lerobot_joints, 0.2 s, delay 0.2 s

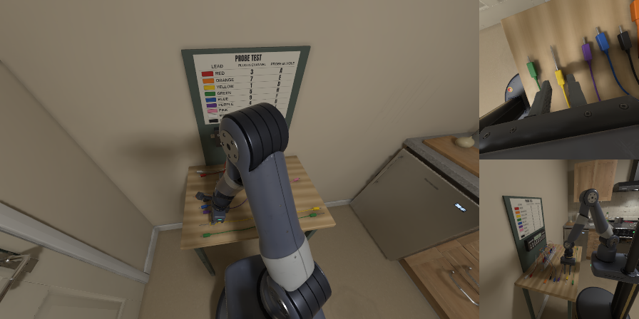R joints -26 38 115 42 25 -102, 353 215 917, 0 31 -95, 100 0 0, 28. Torso joints 581. Base. Head -8 45. Camera 21 143 1609, 70 -10 -71, -14 -99 0
{"j1.pos": -26.4, "j2.pos": 37.8, "j3.pos": 115.0, "j4.pos": 41.7, "j5.pos": 24.6, "j6.pos": -101.7, "grip.pos": 25, "t1.pos": 581.2, "forward.pos": 0.0, "left.pos": 0.0, "turn_left.pos": 0.0, "pan.pos": -7.9, "tilt.pos": 45.0}

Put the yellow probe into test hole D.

{"j1.pos": -26.8, "j2.pos": 42.8, "j3.pos": 114.7, "j4.pos": 49.8, "j5.pos": 21.2, "j6.pos": -110.2, "grip.pos": 25, "t1.pos": 581.3, "forward.pos": 0.0, "left.pos": 0.0, "turn_left.pos": 0.0, "pan.pos": -7.9, "tilt.pos": 45.1}
